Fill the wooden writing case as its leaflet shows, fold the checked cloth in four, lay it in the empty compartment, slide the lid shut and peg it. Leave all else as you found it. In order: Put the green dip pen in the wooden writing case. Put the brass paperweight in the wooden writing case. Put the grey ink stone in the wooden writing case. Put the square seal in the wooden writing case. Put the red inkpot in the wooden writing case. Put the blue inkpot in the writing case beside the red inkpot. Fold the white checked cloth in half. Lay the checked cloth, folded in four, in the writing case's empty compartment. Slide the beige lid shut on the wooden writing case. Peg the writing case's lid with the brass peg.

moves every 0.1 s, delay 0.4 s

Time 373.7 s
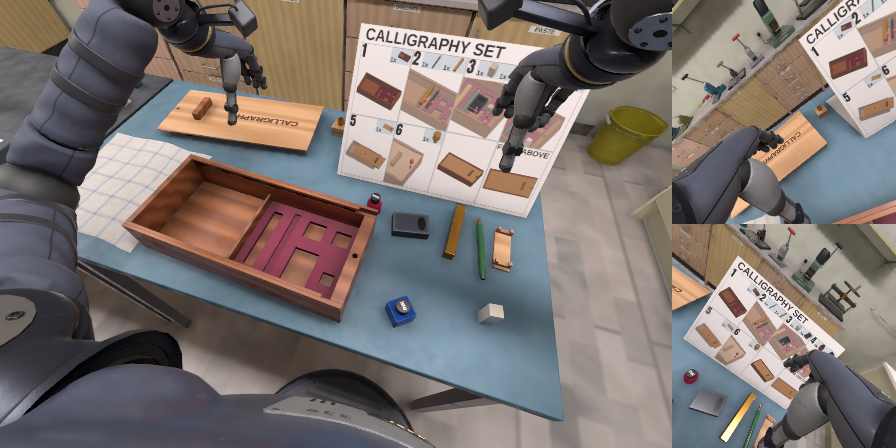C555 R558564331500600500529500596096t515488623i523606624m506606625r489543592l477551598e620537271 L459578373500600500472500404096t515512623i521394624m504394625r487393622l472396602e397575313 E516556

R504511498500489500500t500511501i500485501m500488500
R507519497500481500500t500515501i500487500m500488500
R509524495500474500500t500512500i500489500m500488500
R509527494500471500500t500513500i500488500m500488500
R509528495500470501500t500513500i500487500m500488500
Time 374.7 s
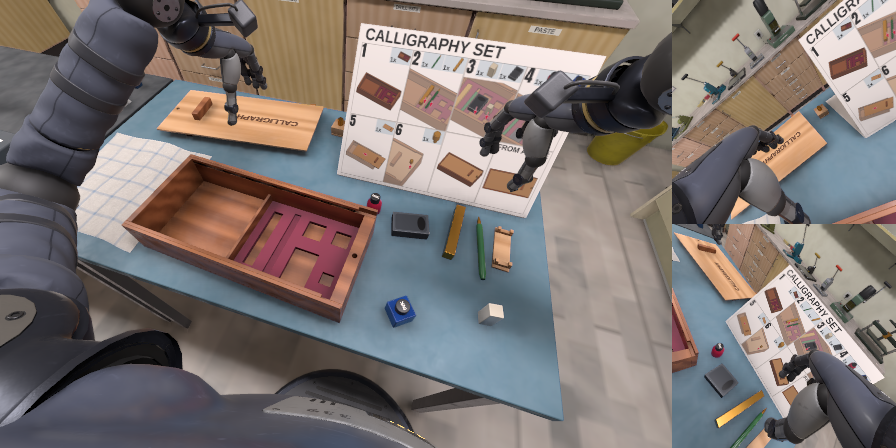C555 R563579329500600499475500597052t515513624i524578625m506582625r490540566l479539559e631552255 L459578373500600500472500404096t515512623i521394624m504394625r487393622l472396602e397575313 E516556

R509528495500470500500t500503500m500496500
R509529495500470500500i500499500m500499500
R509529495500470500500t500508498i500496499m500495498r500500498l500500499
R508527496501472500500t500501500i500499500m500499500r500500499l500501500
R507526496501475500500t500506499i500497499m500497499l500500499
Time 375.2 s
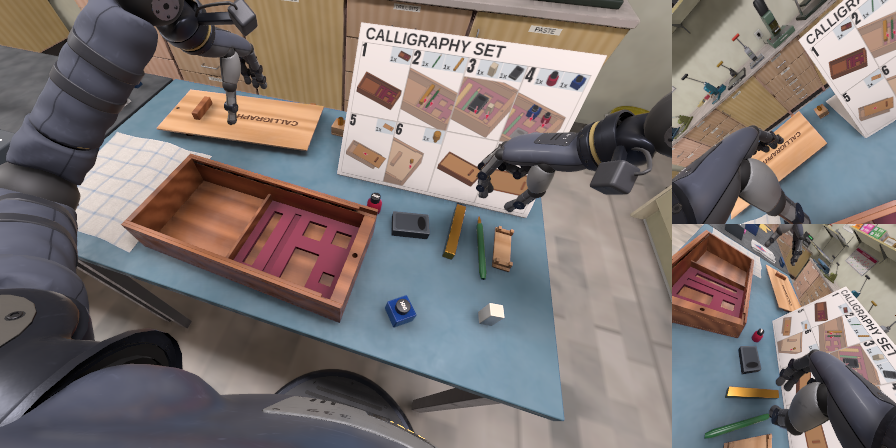C555 R567593326500600500431500573026t515525624i524567625m506567625r490540566l479539559e633557248 L459577373500600500472500404096t515512623i521394624m504394625r487393622l472396602e397575313 E516556

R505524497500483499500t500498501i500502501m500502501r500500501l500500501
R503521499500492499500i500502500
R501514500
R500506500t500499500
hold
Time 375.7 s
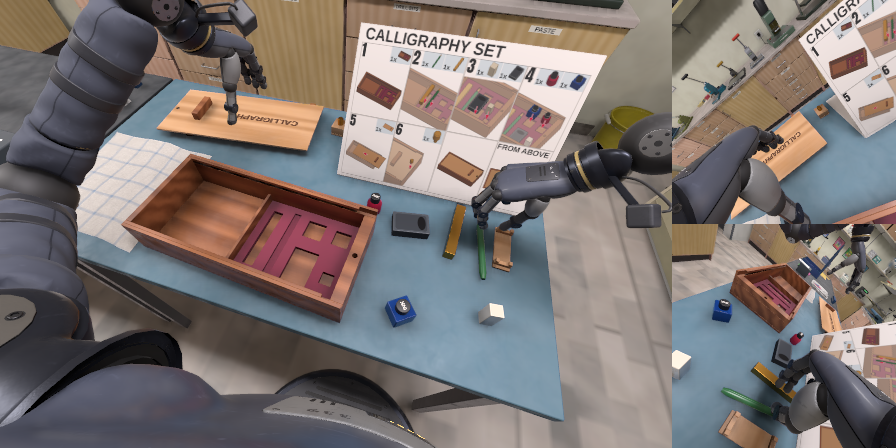C555 R572608324499600500404499529019t515529624i524563625m506564625r490540565l479539559e631565250 L459578373500600500472500404096t515512623i521394624m504394625r487393622l472396602e397575313 E516556

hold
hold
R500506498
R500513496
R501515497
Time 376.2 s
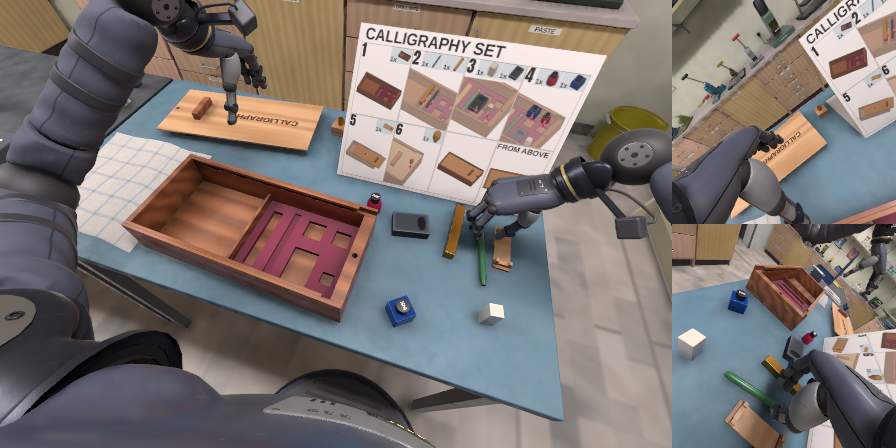C555 R572615324500600500402500522022t515528624i524565625m506565625r490540566l478539560e630567251 L459577373500600500472500404096t515512623i521394624m504394625r487393622l472396602e397575313 E516556

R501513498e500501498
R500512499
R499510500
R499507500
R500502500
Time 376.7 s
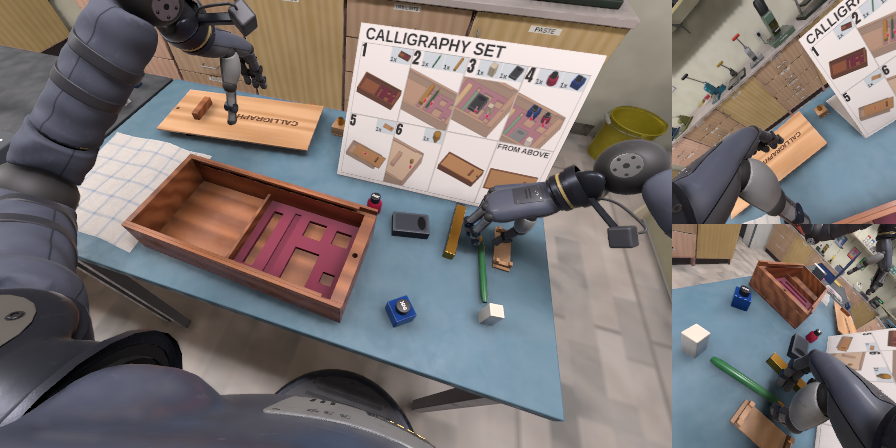C555 R573620323500600500402500522022t515528624i524565625m506565625r490540566l478539560e630569249 L459578373500600500472500404096t515512623i521394624m504394625r487393622l472396602e397575313 E516556

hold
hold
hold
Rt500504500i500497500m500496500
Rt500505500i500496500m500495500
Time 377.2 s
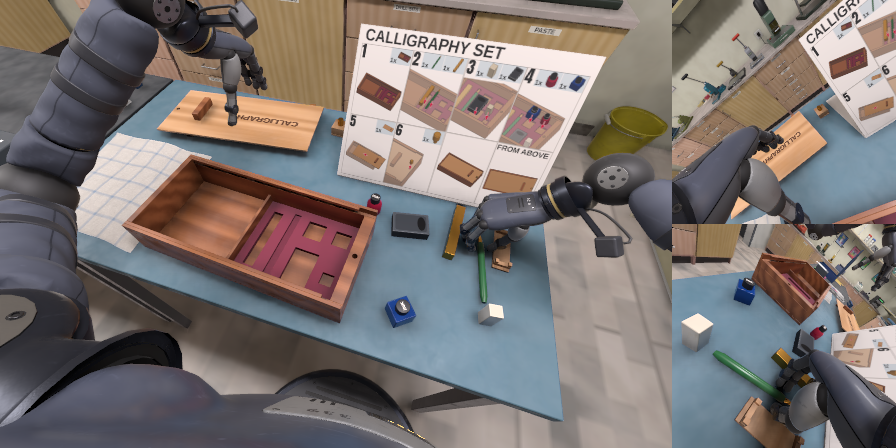C555 R573624322500600500402500522022t515528624i524565625m506565625r490540566l478539560e630570249 L459578373500600500472500404096t515512623i521394624m504394625r487393622l472396602e397576313 E516556

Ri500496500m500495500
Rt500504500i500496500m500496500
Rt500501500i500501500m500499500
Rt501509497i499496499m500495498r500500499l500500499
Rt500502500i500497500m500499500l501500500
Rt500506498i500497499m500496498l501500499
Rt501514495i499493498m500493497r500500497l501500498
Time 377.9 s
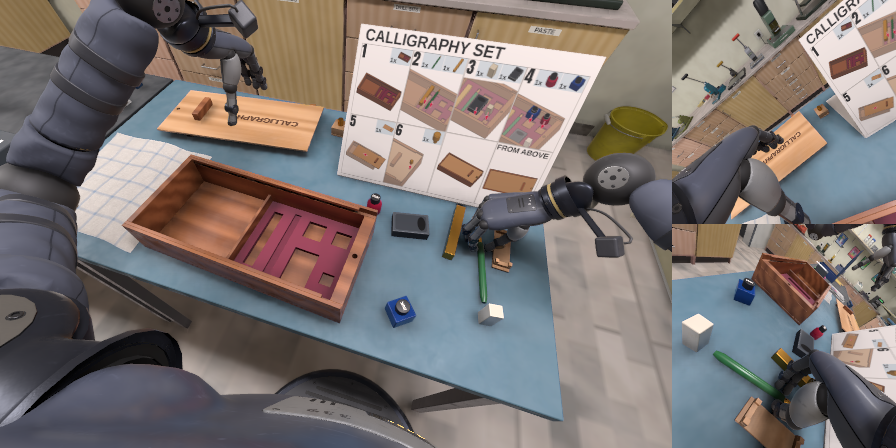C555 R573624322500600500402500522012t515533624i524561625m506560625r490540566l478539560e630570249 L459578373500600500472500404096t515512623i521394624m504394625r487393622l472396602e397576313 E516556

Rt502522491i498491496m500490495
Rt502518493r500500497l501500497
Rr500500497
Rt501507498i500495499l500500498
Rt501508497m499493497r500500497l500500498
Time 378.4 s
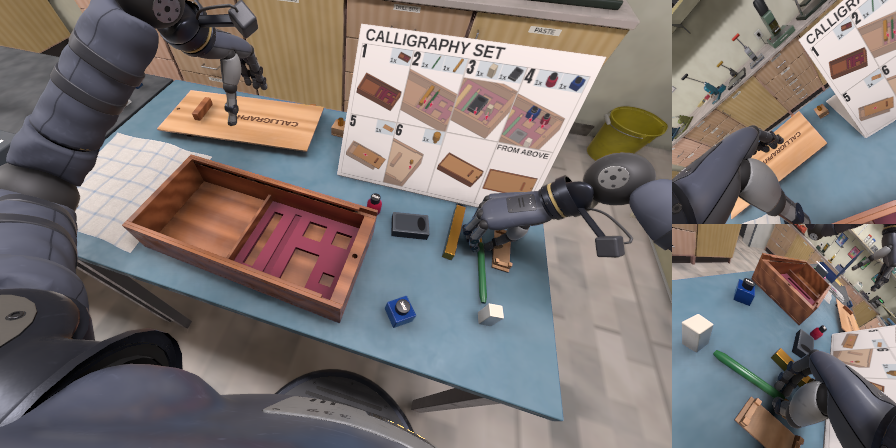C555 R573624322500600500402500522005t515538623i523558625m506557624r490540564l479539558e630570249 L459578373500600500472500404096t515512623i521394624m504394625r487393622l472396602e397576313 E516556

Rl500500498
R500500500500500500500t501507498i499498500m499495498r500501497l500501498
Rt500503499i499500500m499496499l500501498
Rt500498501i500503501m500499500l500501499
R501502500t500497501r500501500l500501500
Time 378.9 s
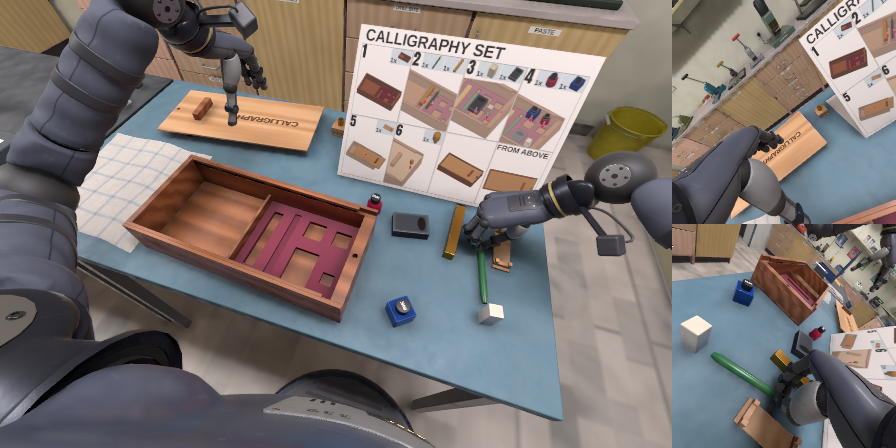C555 R572623323500600500402500522000t516543622i523555624m507557624r490540561l479539555e630570250 L459578373500600500472500404096t515512623i521394624m504394625r487393622l472396602e397576313 E516556

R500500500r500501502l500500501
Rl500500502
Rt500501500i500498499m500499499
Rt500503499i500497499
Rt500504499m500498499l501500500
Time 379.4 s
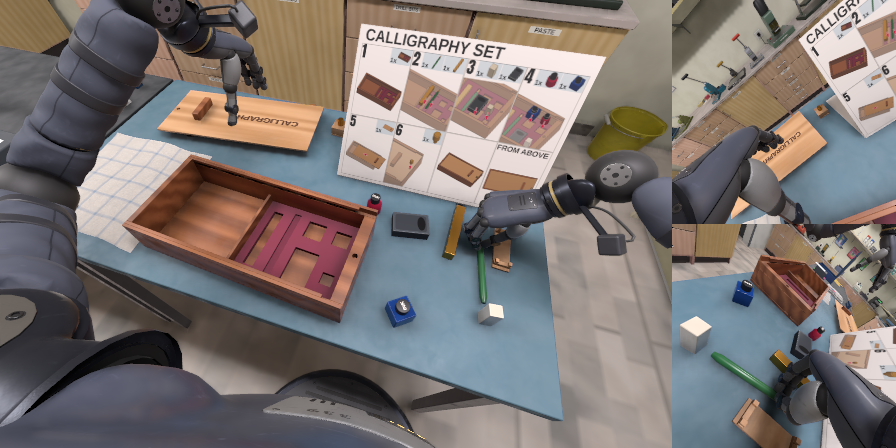C555 R572622323500600501402500522000t516543622i523557625m506555624r490541558l478541553e630570250 L459578373500600500472500404096t515512623i521394624m504394625r487393622l472396602e397576313 E516556

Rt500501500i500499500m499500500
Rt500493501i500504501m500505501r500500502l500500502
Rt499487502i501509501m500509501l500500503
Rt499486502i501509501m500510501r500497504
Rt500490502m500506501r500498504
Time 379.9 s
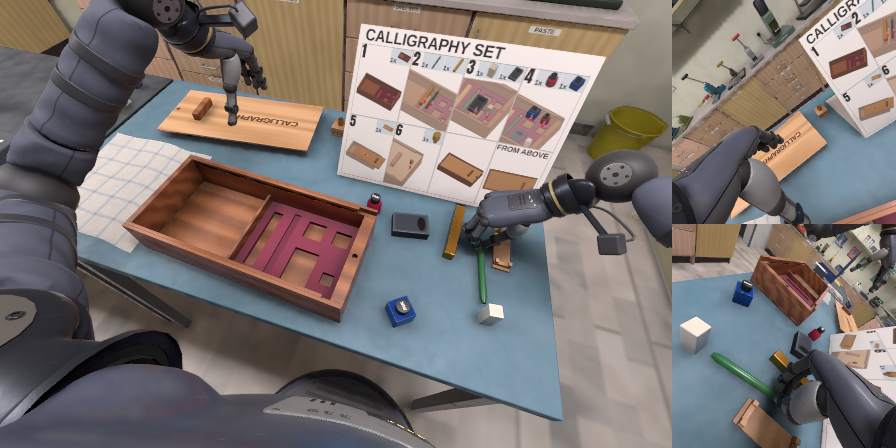C555 R572622323500600500402500522000t516544622i523555624m506555624r490542560l478541554e630570250 L459578373500600500472500404096t515512623i521394624m504394625r487393622l472396602e397576313 E516556

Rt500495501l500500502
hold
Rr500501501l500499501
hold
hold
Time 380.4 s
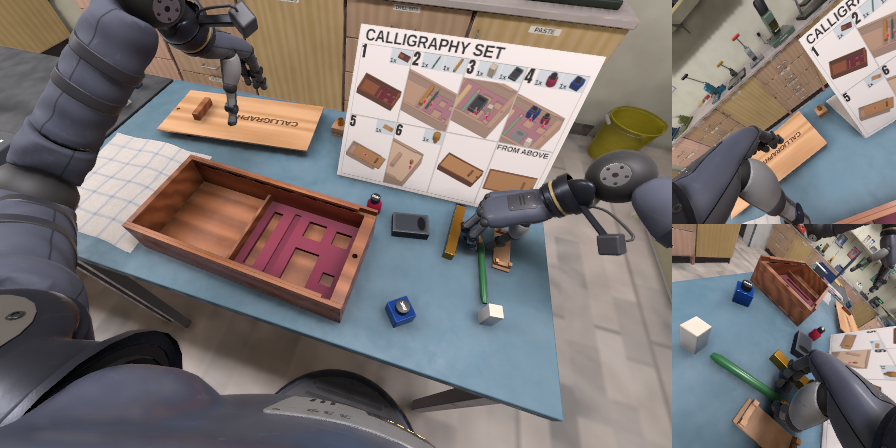C555 R572622323500600500402500522019t515530624i524564625m506565625r490540564l478540557e630570250 L459578373500600500472500404096t515512623i521394624m504394625r487393622l472396602e397576313 E516556

R501491499l501499501
R501483496
R498484484
R495491471
R495497470
R496502477499500501500
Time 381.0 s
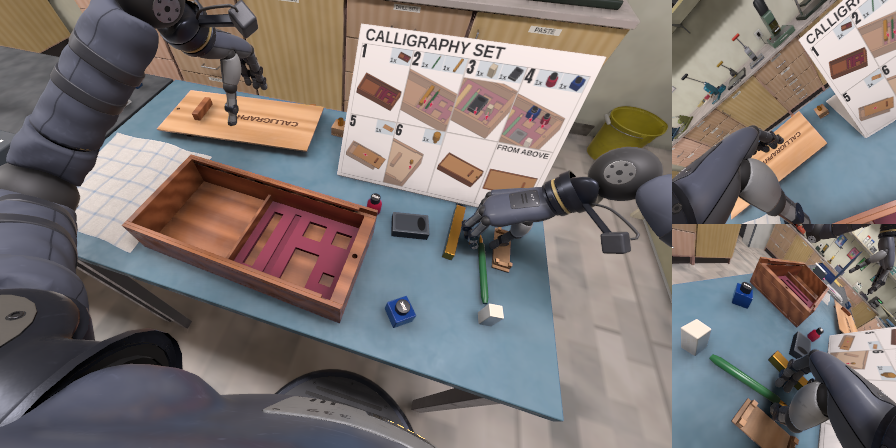C555 R572620322500600501402500522022t515528625i524565625m506565625r490540566l479539559e630570249 L459578373500600500472500404096t515512623i521394624m504394625r487393622l472396602e397576313 E516556

R498502488
R499501497
hold
hold
R500508500500500499500
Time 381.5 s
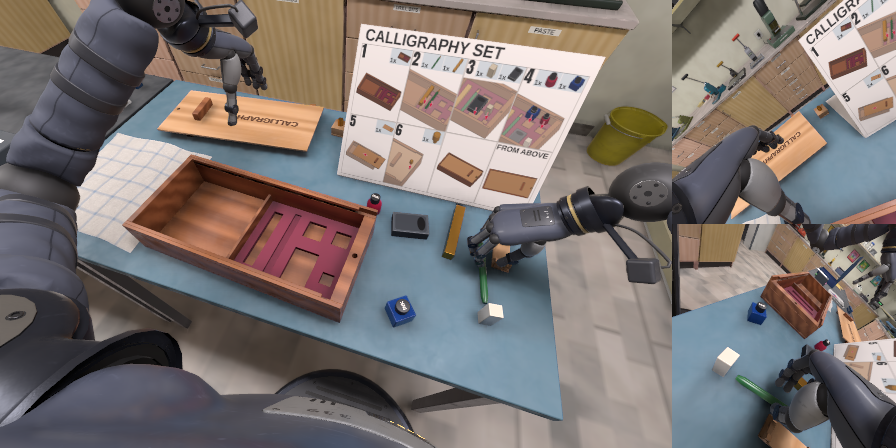C555 R570617310500600500402500522022t515528625i524565625m506565625r490540566l479539560e634567241 L459578373500600500472500404096t515512623i521394624m504394625r487393622l472396602e397576313 E516556

R499516501
R499518501
R499515500
R500509500
hold
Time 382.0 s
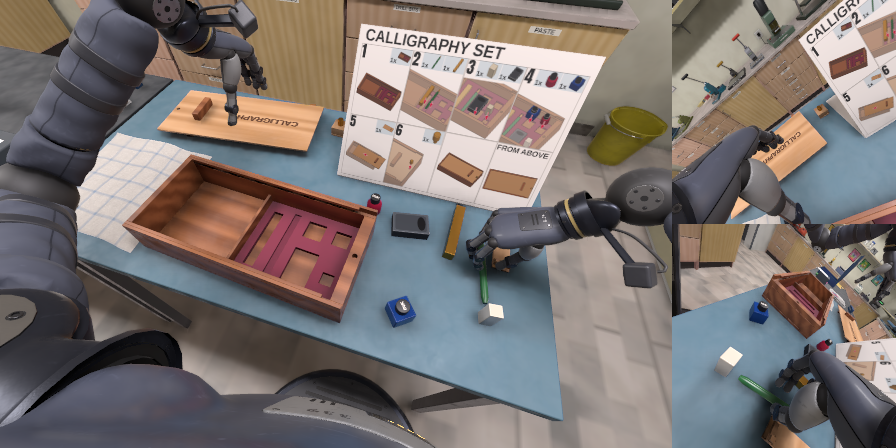C555 R570619310500600500402500522022t515528625i524565625m506565625r490540566l479539560e634567240 L459578373500600500472500404096t515512623i521394624m504394625r487393622l472396602e397576313 E516556

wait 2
Rt500506500i500495500m500495500
hold
R500502499i500495500m500495500
Rt500509498i499496499m500496499
Rt502525491i498489496m500489495r500500498l500500498
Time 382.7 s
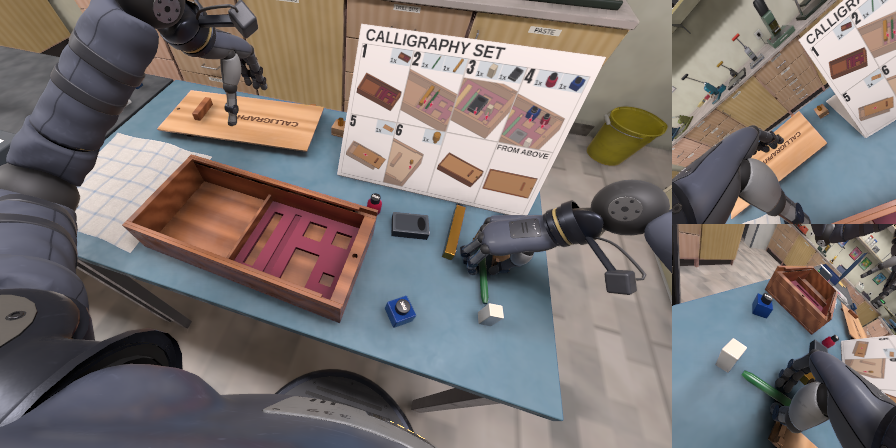C555 R570624310500600500402500522021t515528625i524565625m506565625r490540566l479539560e633570240 L459578373500600500472500404096t515512623i521394624m504394625r487393622l472396602e397576313 E516556

Rt504536483i497483493m499484492r500500497l500500497
Rt503526489i498487495m499488494l501500497
Rt502516494i498491497m499492496r500500497l501501497
Rt502515495i498493498m500493497r500500497
Rt501513495i498494498m500494497l500500498
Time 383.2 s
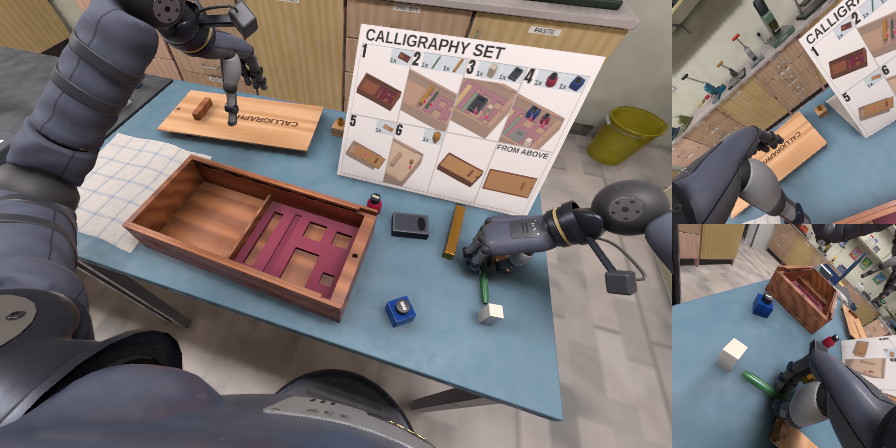C555 R570624310501600500402501522008t515535624i524558625m506558625r490540566l479539559e633570240 L459578373500600500472500404096t515512623i521394624m504394625r487393622l472396602e397576313 E516556

Rt501512496m500494498r500500497l500500498
R500495500t501510497i499495498m500495498l500500498
R499482500r499500497l500501498e502491501
R489473498i499495498l500501498e502488504
R473471494500501500500t499493502i501504502m500504502r500500507l500499507
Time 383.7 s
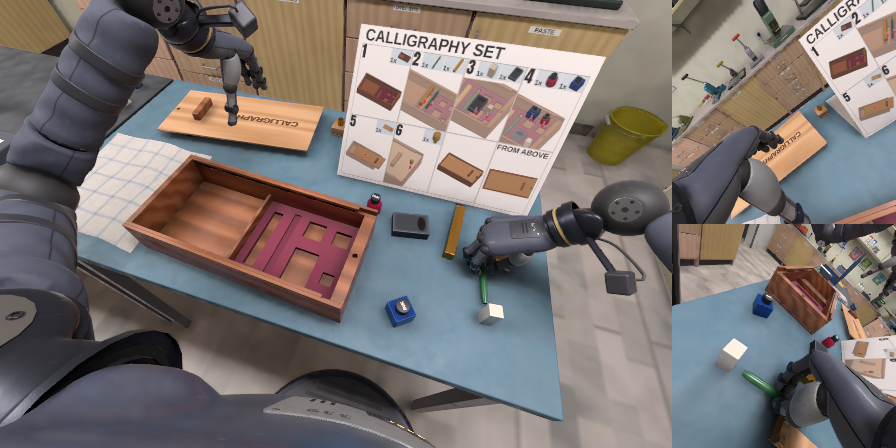C555 R570624310500600500402500522007t515536624i524558625m506558625r491540561l479540555e633570240 L459578373500600500472500404096t515512623i521394624m504394625r487393622l472396602e397576313 E516556

R459473491500502500500r500502506
R463481493500502500500r500500507
R481492497t500497501r500500502l500500502
hold
Rr500500501
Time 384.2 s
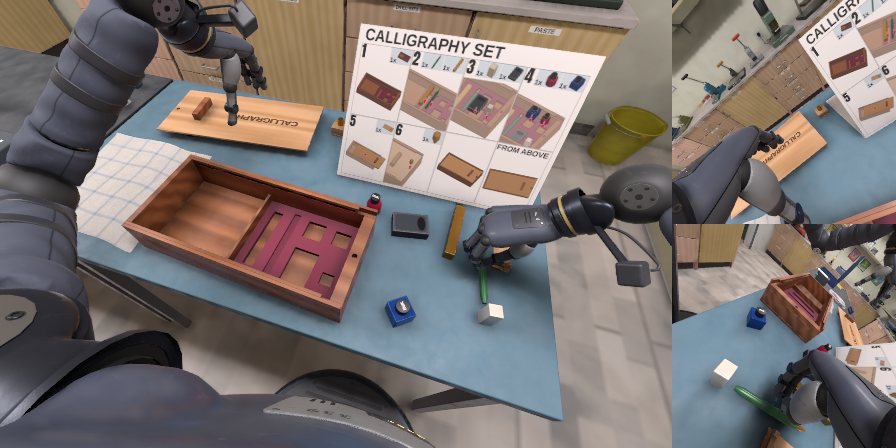C555 R562613309500600500403500523000t515541623i523556624m506556624r490540562l479539556e633566244 L459578373500600500472500404096t515512623i521394624m504394625r487393622l472396602e397575313 E516556

R504501500t500494500i500506500m500506500
R514504502500499500500t500493500i500507500m500507500
R525508505
R532512506500499501500
R532515506500498501500
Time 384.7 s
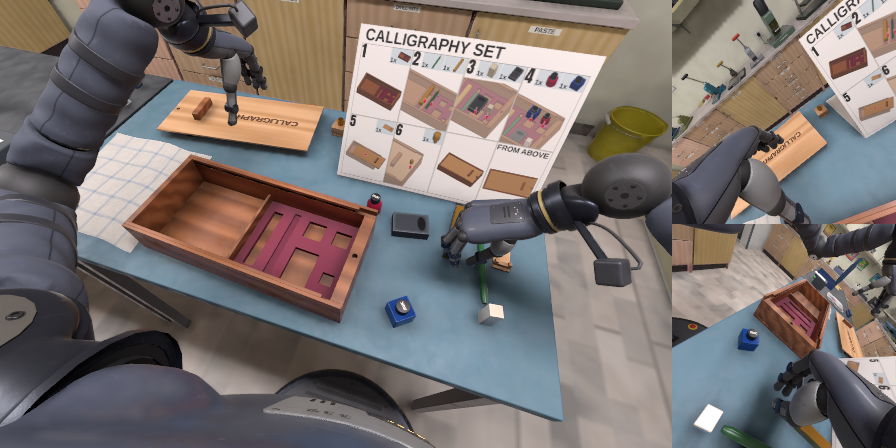C555 R555610307500600500403500524008t515535624i524558625m506558625r490540566l479539560e632566247 L459578373500600500472500404096t515512623i521394624m504394625r487393622l472396602e397575313 E516556

R521517504
R509516502
R502509500
R500503500
hold
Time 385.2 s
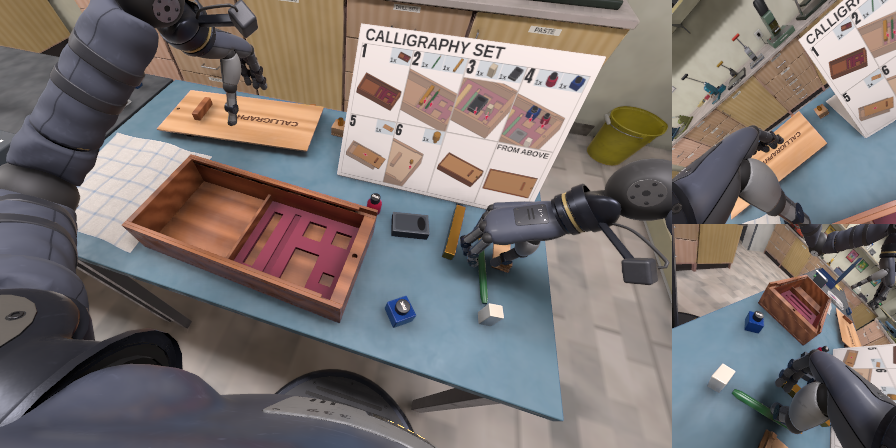C555 R567615310499600500403499522021t515529624i524565625m506565625r490540566l479539560e633566241 L459578373500600500472500404096t515512623i521394624m504394625r487393622l472396602e397576313 E516556

hold
R500505500
R500511500
R501513500500501500500
R501512500
R500508499
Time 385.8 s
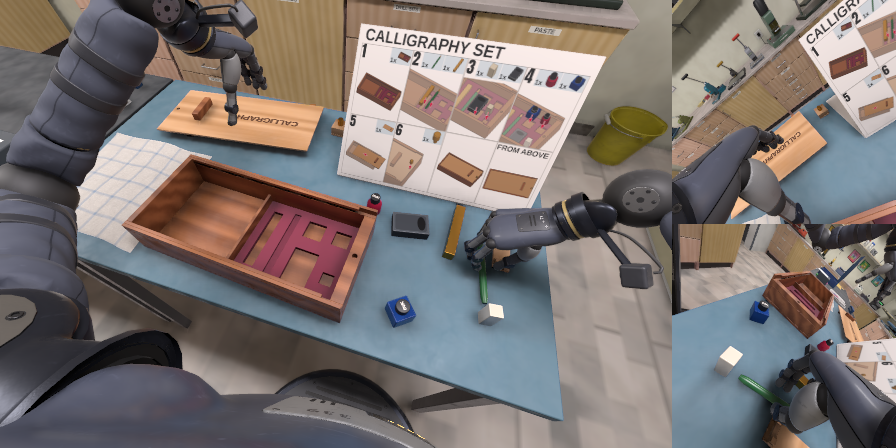C555 R570619310499600500402500522021t515529624i524565625m506565625r490540566l479539560e633568240 L459578373500600500472500404096t515512623i521394624m504394625r487393622l472396602e397576313 E516556

hold
hold
R500503500500500500500
Rt501504500i500496500m500496500
Rt500505500i500495500m500495500
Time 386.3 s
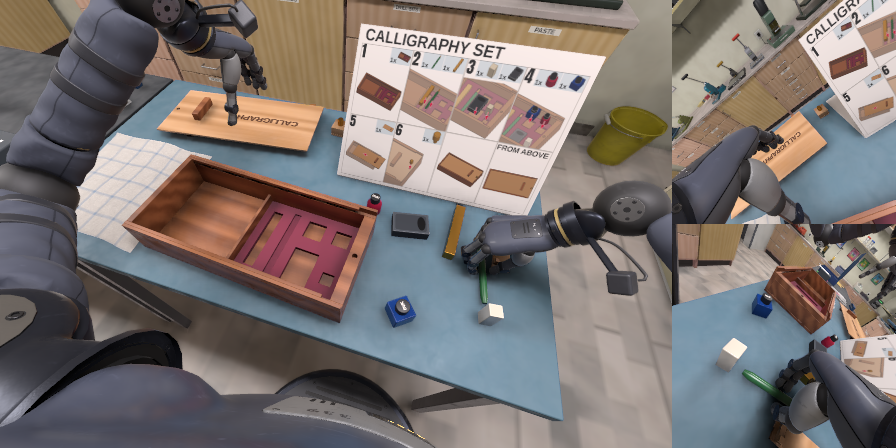C555 R570624310500600500403500523022t515528624i524565625m506565625r490540566l479539560e633570240 L459578373500600500472500404096t515512623i521394624m504394625r487393622l472396602e397576313 E516556

Ri500495500m500495500
Rt500506500i500494500m500495500
Rt500506500m500496500
Rt500507500m500497500
Rt500504499
Rt501508498i499496499m500497499r500500499l500500499
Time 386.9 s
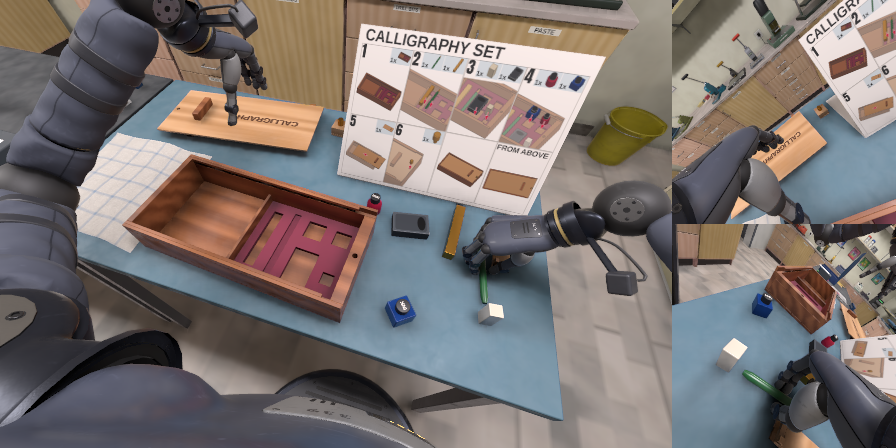C555 R570624310500600500403500523016t515529625i524560626m506560625r490540566l479539560e633570240 L459578373500600500472500404096t515512623i521394624m504394625r487393622l472396602e397576313 E516556

Rt501512496i499494498m500495498r500500497l501500497
Rt501513496m499495497
Rr500500497l501501497
Ri499493498m499494498r500500497l501501497
Rt501513496r500500497
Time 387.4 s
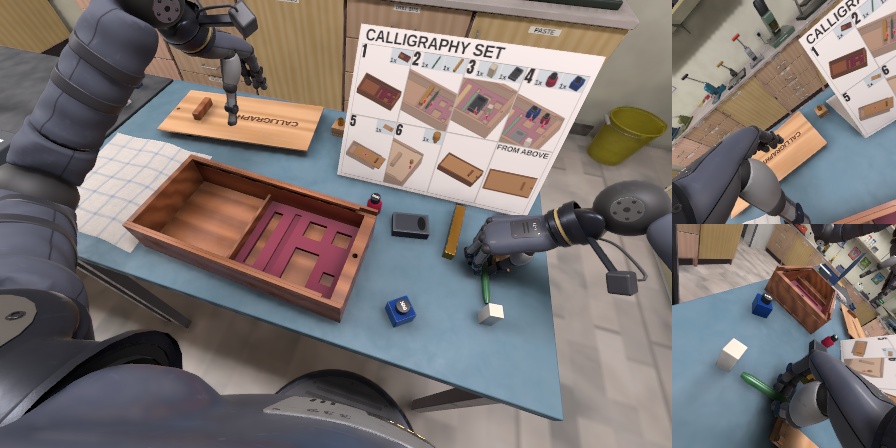C555 R570624310500600500403500523010t515532625i524557626m506557625r490540566l479539560e633570240 L459578373500600500472500404096t515512623i521394624m504394625r487393622l472396602e397576313 E516556

R500503499r500500497l500500498
R500501499r500500497l500500498
R500499499
R500496500t501512497i498494498m500496498r500501497l500501498
R500494500t501511497i498495498
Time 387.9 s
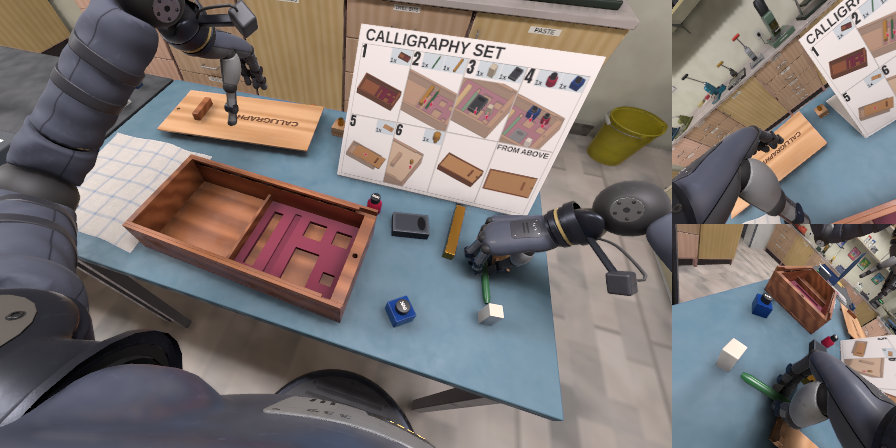C555 R570624310500600500403500523008t515533625i524555626m506556625r490540561l479540555e633570240 L459578373500600500472500404096t515512623i521394624m504394625r487393622l472396602e397576313 E516556

R500492500
R500492500t501503499r499502499l500501499
R500489500t501501500i500501500m501500500l500501500
R500488500t500496502i501505501m501504502r500499508l500498507
R500492499l501498507
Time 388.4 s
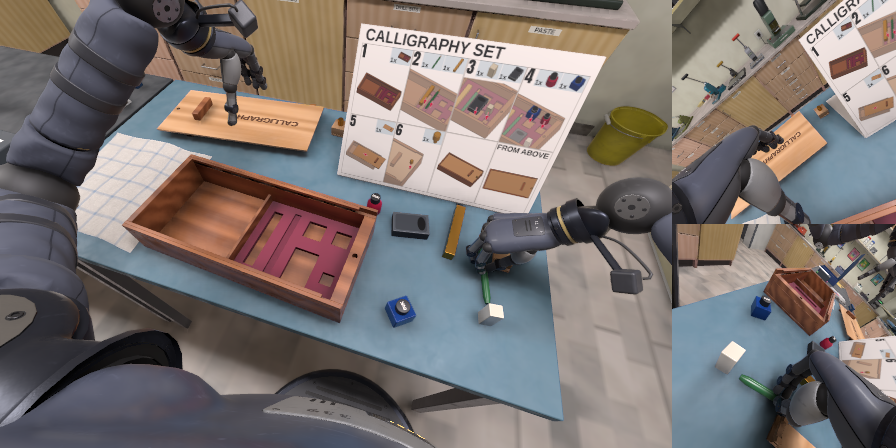C555 R570622310500600500403500523000t515540623i523552624m506553624r491541557l479541552e633569240 L459578373500600500472500404096t515512623i521394624m504394625r487393622l472396602e397575313 E516556

R500497499
Rl500500502
Rr500500502l500500502
Rt500497501i500504502m499499499
Rt500485503i500518504m499491490
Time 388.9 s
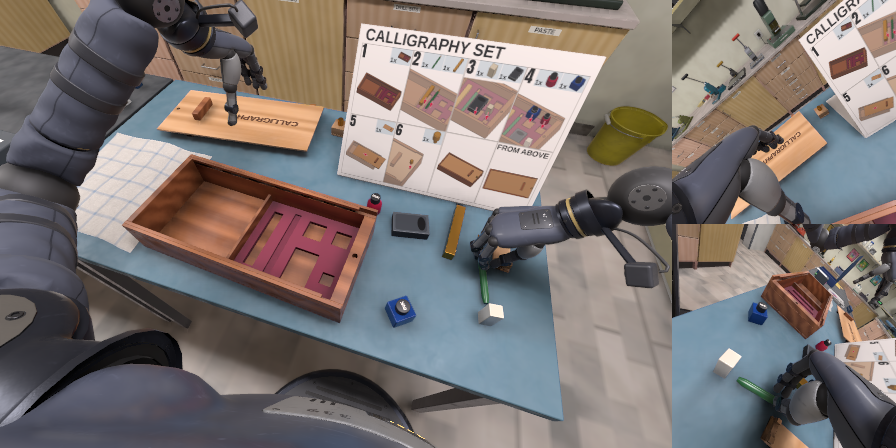C555 R570617310500600500403500523003t515538624i524556625m507556625r490540564l479539558e634568240 L459578373500600500472500404096t515512623i521394624m504394625r487393622l472396602e397575313 E516556

Rt500471502i497533502m499484471
Rt500463500i494537498m499487461
Rt501468497i495528496m501496464
Rt500478496i494518495
Rt500487497i496509497
Rm500501496
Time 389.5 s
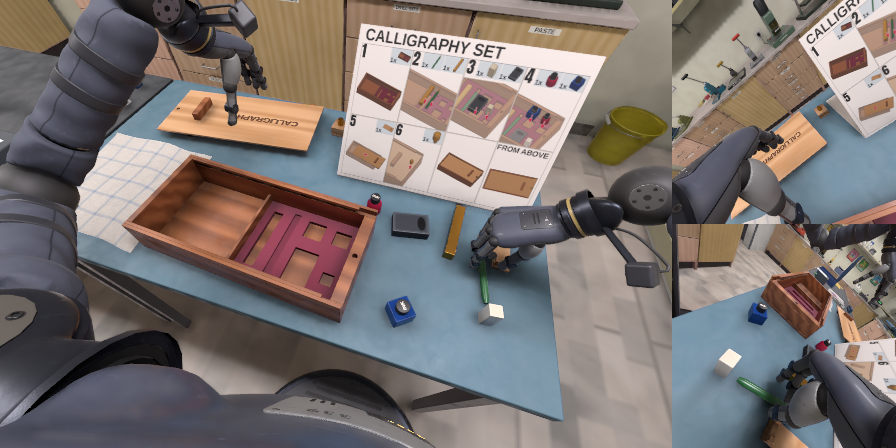C555 R570617310500600500403500523029t515518627i523581629m505542605r490540566l479539560e634568240 L459578373500600500472500404096t515512623i521394624m504394625r487393622l472396602e397576313 E516556

Rm500501497
Rt500509501i500489502
Rt500516501i500482498m500501499
Rt500515499i500484496
Rt500511494i500487488
Rt501511486i501488485
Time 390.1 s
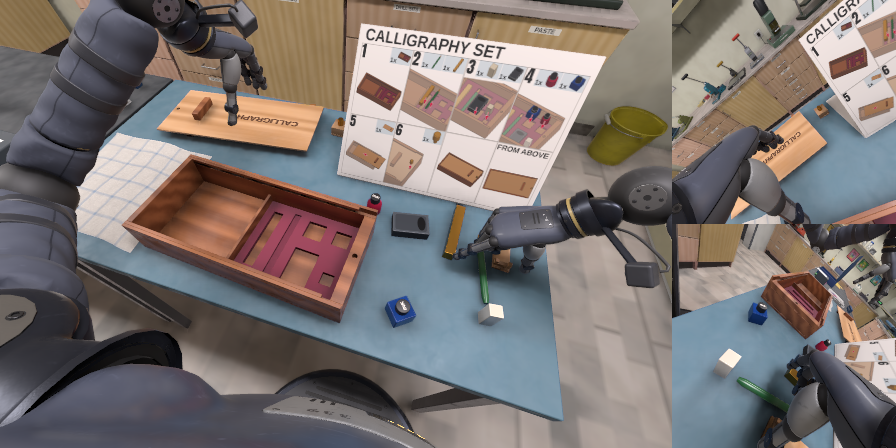C555 R570617310500600500403500523071t515488623i515606623m506543575r490540566l479539560e634568240 L459578373500600500472500404096t515512623i521394624m504394625r487393622l472396602e397576313 E516556

Rt501510484i501489488
Rt500510488i501490494
Rt501512494i501491499
Rt501511498i501495500
Rt501509499i501495500
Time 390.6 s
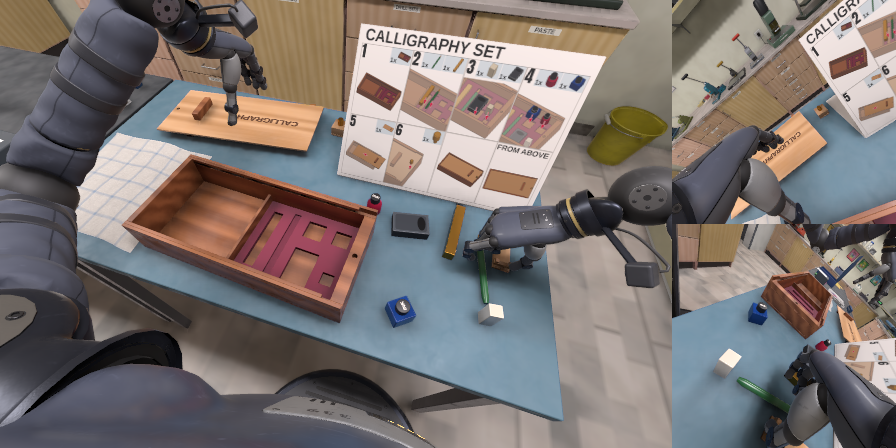C555 R570617310500600500403500523038t516509618i516580614m506544574r490540566l479539560e634568240 L459578373500600500472500404096t515512623i521394624m504394625r487393622l472396602e397576313 E516556

Rt499498499i500498499m500500499r500500499l500500499
Rt499498499i500496498m500500497r500500497l500500497
Rt500500501i500499500m500499500r499500500l501500500
Rt501502501m500500501r500500501l500500501
Rt501504500r500500502
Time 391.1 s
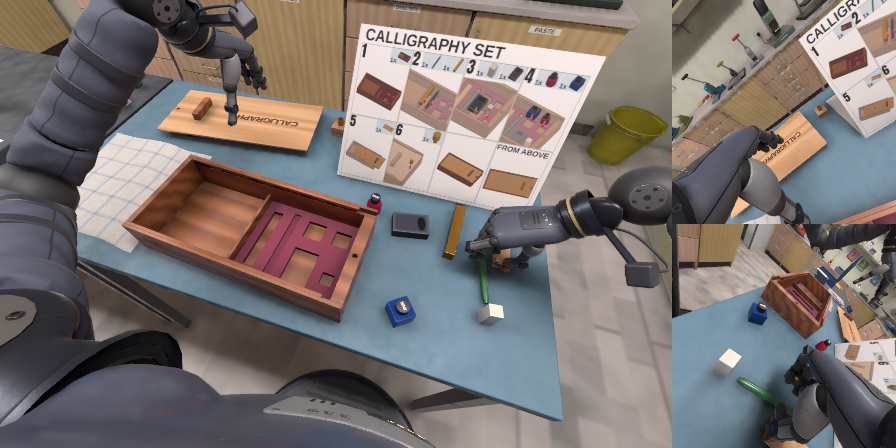C555 R570617310500600500403500523016t517525606i517569608m506544574r490540566l479539560e634568240 L459578373500600500472500404096t515512623i521394624m504394625r487393622l472396602e397576313 E516556

Rt500501499i500498500
Rt500503499i500496499m500500498r500500498l500500498
Rt500501500i500499500m500501500r499500500l501500500
Ri500501500m500500501r500500501
Rr500500501
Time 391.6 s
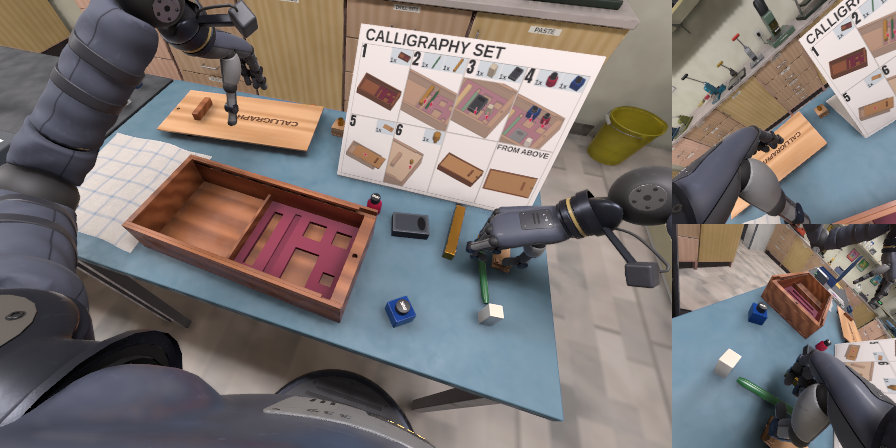C555 R570617310500600500403500523014t517526606i517566608m506543574r490540566l478539560e634568240 L459578373500600500472500404096t515512623i521394624m504394625r487393622l472396602e397576313 E516556

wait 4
R500501500
hold
R500501500
R500501500
hold
R500501499
